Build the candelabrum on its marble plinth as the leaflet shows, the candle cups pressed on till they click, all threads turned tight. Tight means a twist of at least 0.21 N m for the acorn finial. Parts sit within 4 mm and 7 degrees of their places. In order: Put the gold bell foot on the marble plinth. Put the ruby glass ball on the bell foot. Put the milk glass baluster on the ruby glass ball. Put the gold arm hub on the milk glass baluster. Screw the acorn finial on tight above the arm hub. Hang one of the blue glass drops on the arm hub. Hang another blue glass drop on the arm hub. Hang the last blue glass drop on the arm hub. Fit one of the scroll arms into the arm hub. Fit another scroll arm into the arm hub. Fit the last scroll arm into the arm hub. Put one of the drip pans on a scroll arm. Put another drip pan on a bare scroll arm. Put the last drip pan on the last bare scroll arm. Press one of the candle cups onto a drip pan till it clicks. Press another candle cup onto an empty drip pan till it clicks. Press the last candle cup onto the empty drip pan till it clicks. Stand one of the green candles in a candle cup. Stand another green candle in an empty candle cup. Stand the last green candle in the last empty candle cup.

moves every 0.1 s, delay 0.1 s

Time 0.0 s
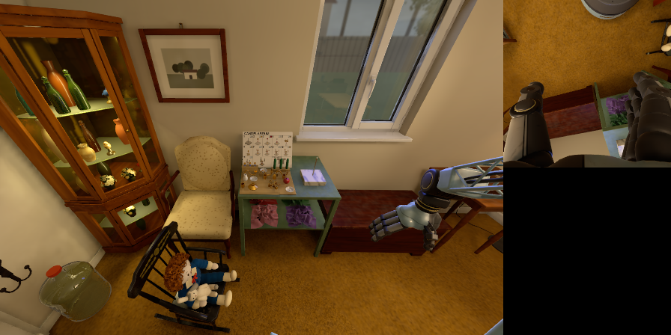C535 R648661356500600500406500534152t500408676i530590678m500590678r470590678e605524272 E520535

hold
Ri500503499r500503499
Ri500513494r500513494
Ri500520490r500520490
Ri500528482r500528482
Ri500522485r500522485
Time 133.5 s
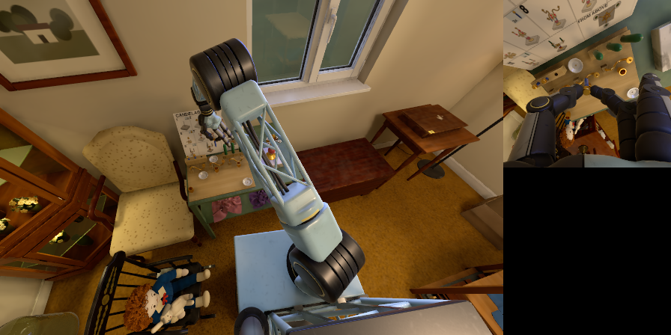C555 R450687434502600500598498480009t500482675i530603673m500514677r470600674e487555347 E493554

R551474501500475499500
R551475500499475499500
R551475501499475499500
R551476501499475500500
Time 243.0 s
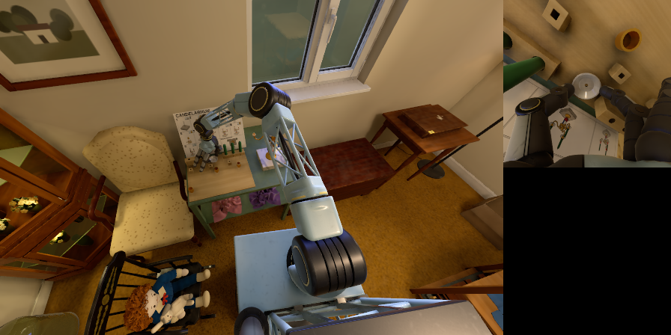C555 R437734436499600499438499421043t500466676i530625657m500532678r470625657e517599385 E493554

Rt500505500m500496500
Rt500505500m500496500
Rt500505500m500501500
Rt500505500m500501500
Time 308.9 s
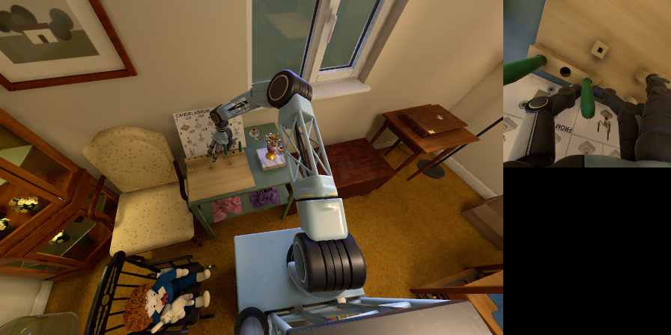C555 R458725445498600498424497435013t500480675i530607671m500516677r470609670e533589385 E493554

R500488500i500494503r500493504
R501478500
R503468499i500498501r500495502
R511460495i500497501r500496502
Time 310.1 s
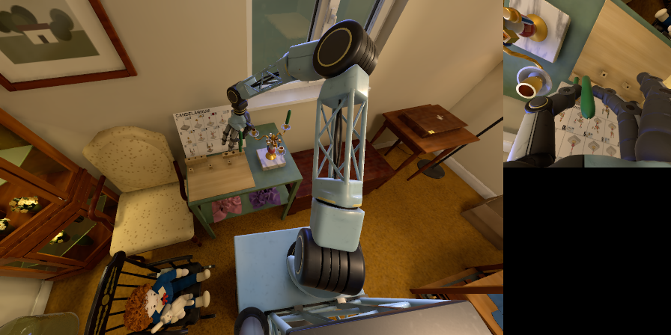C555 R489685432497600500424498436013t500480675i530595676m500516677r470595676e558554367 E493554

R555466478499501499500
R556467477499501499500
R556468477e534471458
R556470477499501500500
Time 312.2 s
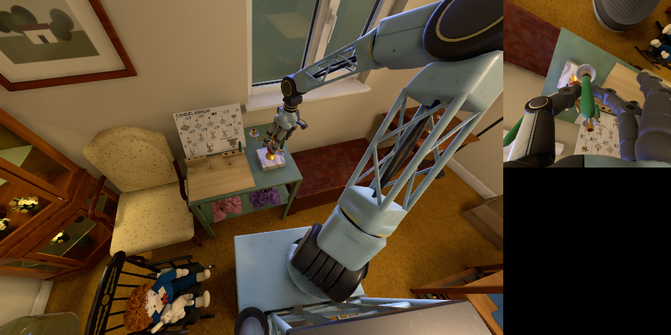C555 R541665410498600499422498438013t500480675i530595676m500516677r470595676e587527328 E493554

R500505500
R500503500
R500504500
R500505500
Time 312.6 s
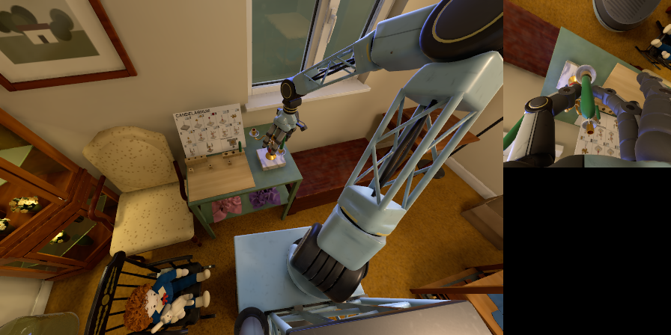C555 R541667410498600499422498438013t500480675i530595676m500516677r470595676e587528329 E493554

hold
hold
hold
R500504500
R500509500
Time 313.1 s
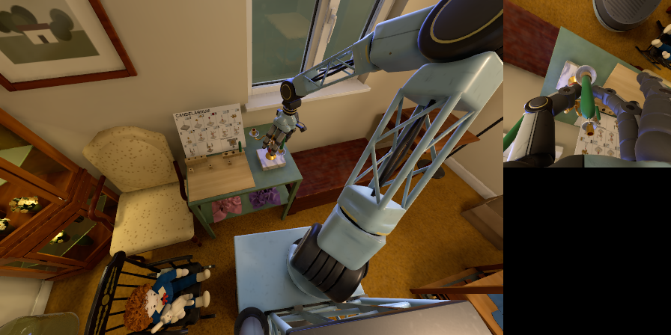C555 R541668410498600499422498438013t500480675i530595676m500516677r470595676e587529330 E493554

R500512501
R500510501
R499506500
hold
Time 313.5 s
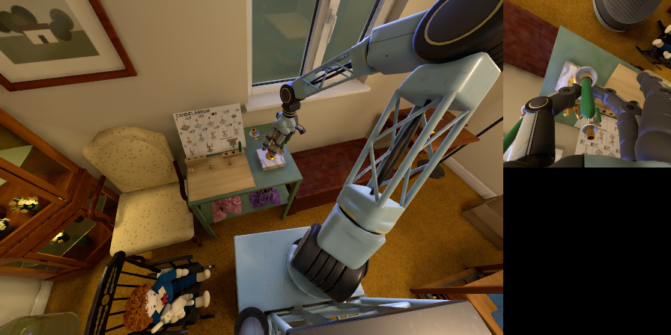C555 R541672410498600499422498438013t500480675i530595676m500517677r470595676e588530333 E493554

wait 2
Rt500509497m500486495
Rt500499500m500499500
Rm500501500
Rt500499500
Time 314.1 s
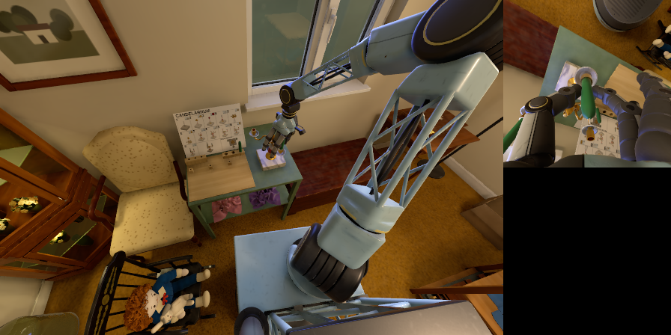C555 R541673410498600499422498438016t500479675i530595676m500518678r470595676e588530333 E493554

hold
Rt500499500m500500499
Rt500497500m500502500
Rt500497500m500503500
hold
Ri500512494m500503500r500512494
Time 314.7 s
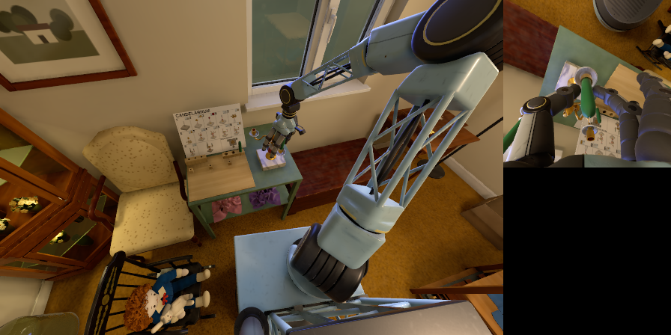C555 R541673410498600499422498438021t500476675i530595676m500520677r470595676e588530333 E493554

Ri500520489r500520489
Ri500520488r500520488
Rt500499501i500516489r500516489
Ri500512491m500501501r500511491
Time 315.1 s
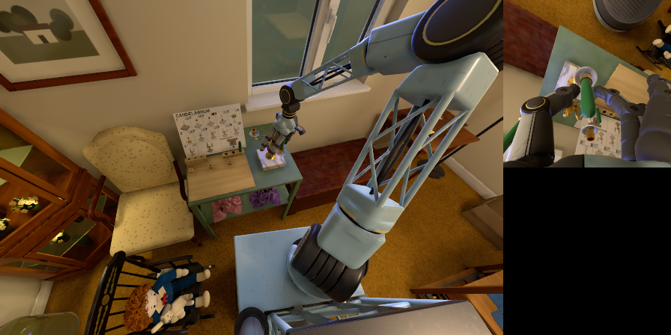C555 R541673410498600499422498438024t500475675i530612667m500523677r470612667e588531333 E493554

Rr500508493
R500498500t500498500i500505496m500503500
R500488500t500495500m500505500r500503498
R500476500
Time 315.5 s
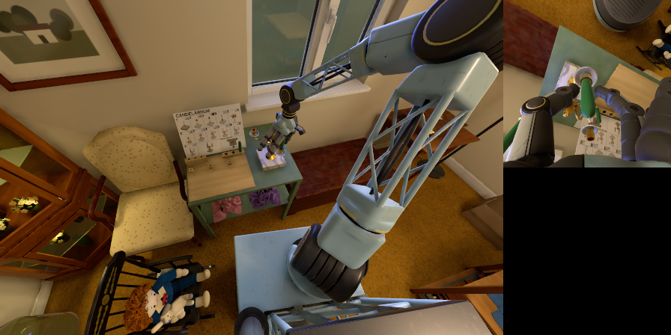C555 R541673410498600499422498438027t500474676i530624658m500524678r470623658e588530333 E493554

R500466500e500488481
R500464500
R495464504
R488467508
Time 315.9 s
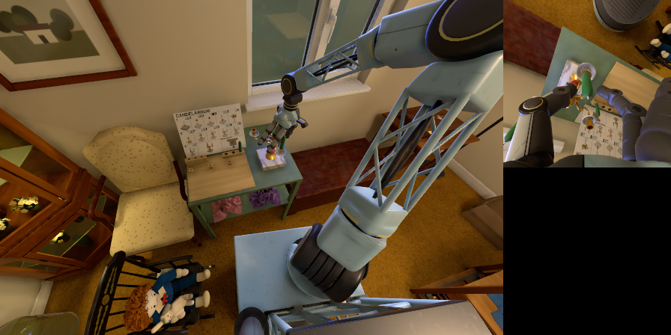C555 R541661410498600500422498438036t500469676i530624657m500528678r470625657e587526326 E493554

R472478519499501499500
R459491528498502499500
R452502535497503499500
R452507535497503498500
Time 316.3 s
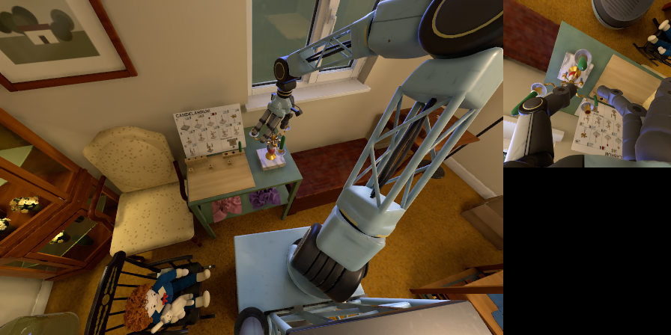C555 R531651417498600498421498439036t500469676i530624657m500529678r470625657e582526330 E493554

R452510533498503498500
R449514535498503498500
R448519537498504497500e468537550
R449526537497504497500e464542550
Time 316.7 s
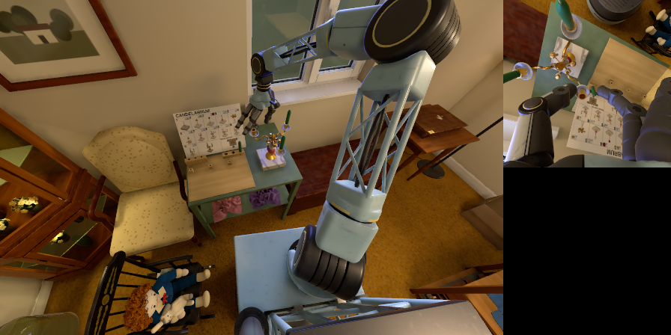C555 R512655430501600494418497442036t500469676i530624657m500529678r470625657e572537349 E493554

R451534534497504498500e462545547
R456544530497504498500e462548543
R462552526498504498500
R471560521498503498500
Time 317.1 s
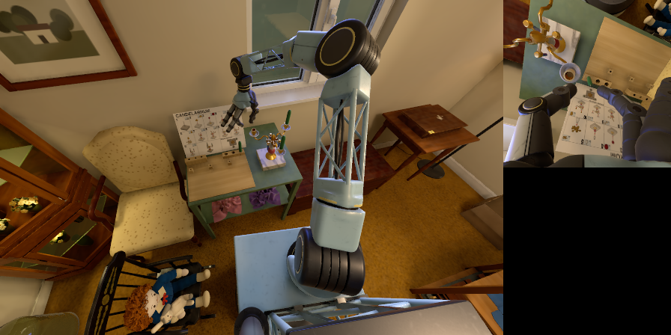C555 R493668444504599488415497447036t500469676i530624657m500529678r470625657e557556369 E493554

R480563515499503498500
R488562509499502499500
R494554505
R498540503
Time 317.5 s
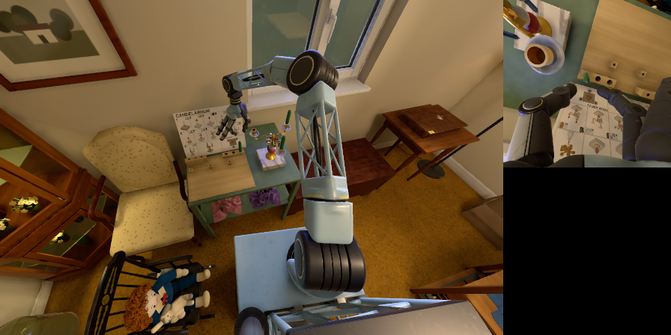C555 R483692450506598484413497451036t500469676i530624657m500529678r470624657e546575381 E493554

R500524501
R501512500e503507503
hold
R501502500500501500500
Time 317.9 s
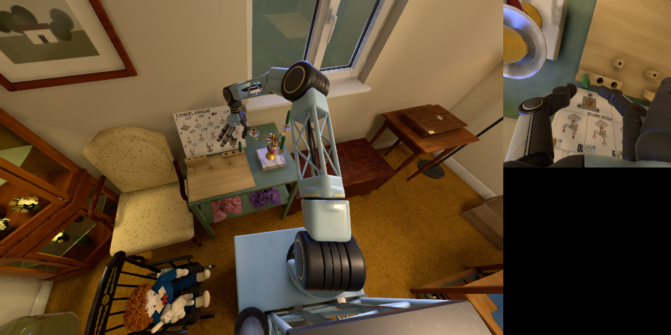C555 R482704451506599484413497451036t500469676i530624657m500529678r470624657e544582384 E493554

hold
hold
hold
hold
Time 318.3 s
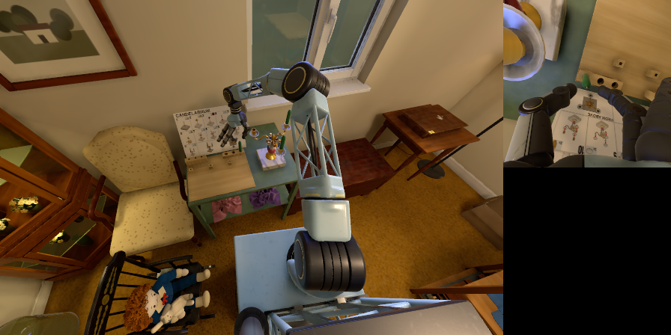C555 R482705451506599484412497452036t500469676i530624657m500529678r470624657e544583384 E493554

hold
R500510499
R500520499
R500528499
R500527500
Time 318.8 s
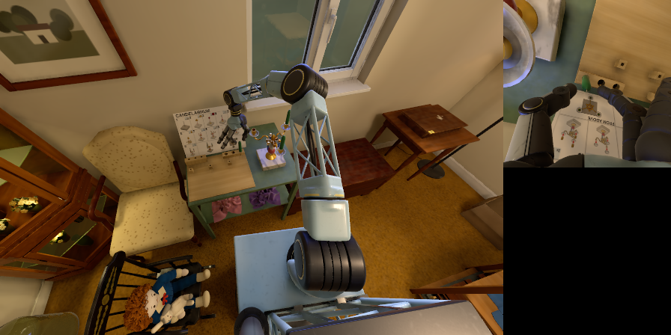C555 R482710451506598484412497452036t500469676i530624657m500529678r470624657e544585385 E493554

R501528499
R500527499t500502500m500498500
R500525499t500506500m500494500
R500520500t500509500m500491500
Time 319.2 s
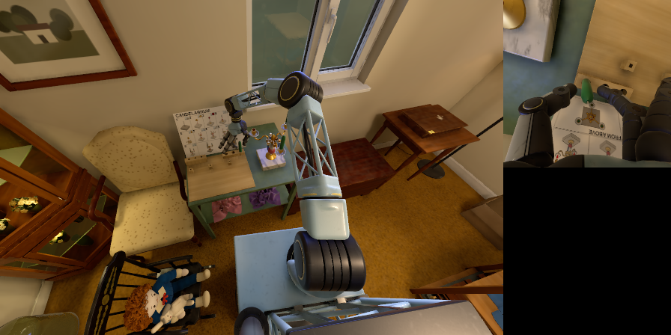C555 R482721451506598483412497452035t500470676i530624657m500528678r470624657e542591387 E493554

R500512501t500504500m500497500
R500505500t500506498i500499501m500492497r500499501
Rt500502500i500500499m500498500r500500499
Rt500505500m500496500
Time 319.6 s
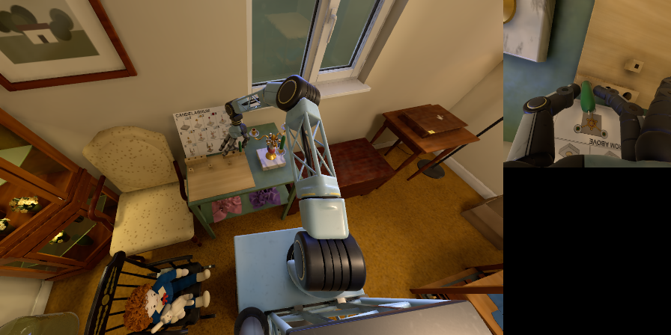C555 R482725451506598484412497452020t500477675i530624658m500520677r470624657e541595388 E493554

R500499500500499500500
Rt500501500m500496500
Rt500505498i500503497m500490497r500503497
Rt500512495i500501500m500480492r500500499
Rt500519492i500497503m500473487r500496503
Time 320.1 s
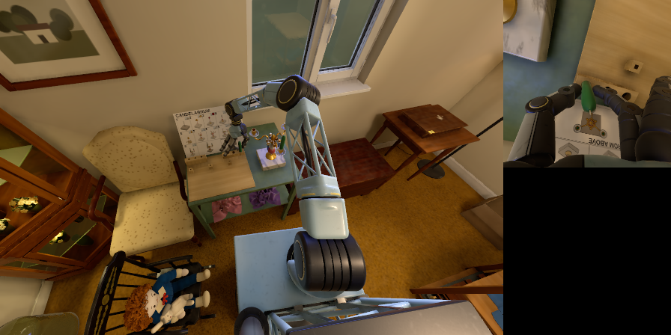C555 R482725451506598484413497451016t500478676i530619662m500518678r470619662e542595388 E493554

Ri500494505r500494504
Rt500519492i500492506m500473487r500495503
Ri500492505r500498502
Rr500501500
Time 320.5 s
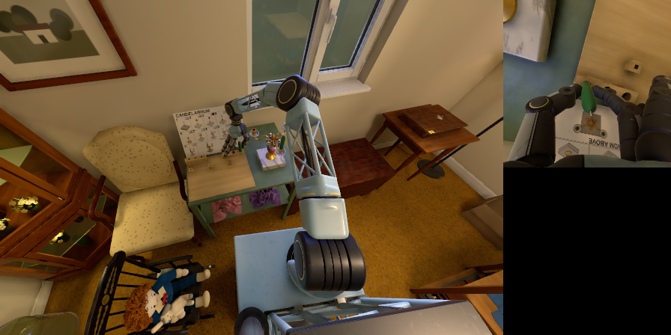C555 R482725451506598484413497451014t500480675i530614666m500517677r470608670e541595388 E493554

Ri500499501r500502499
hold
R500496500
R500489500
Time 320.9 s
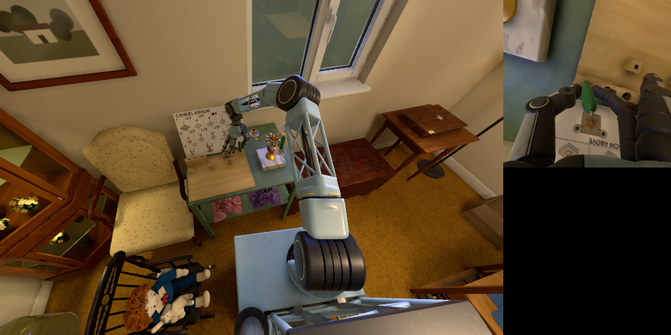C555 R482725451506598484413497451013t500480675i530605672m500517677r470608670e541595388 E493554

R500479500
R501470500e506483495
R501459500e507476492
R502448500500501500500e508470489
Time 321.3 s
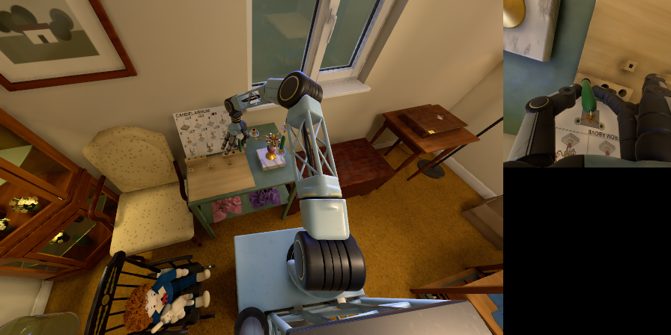C555 R482718451506599484413498451013t500480675i530607671m500517677r470608670e543590387 E493554

R502439499e508465486
R504435499e508465485
R506435499e509466484
R509435498e510467483
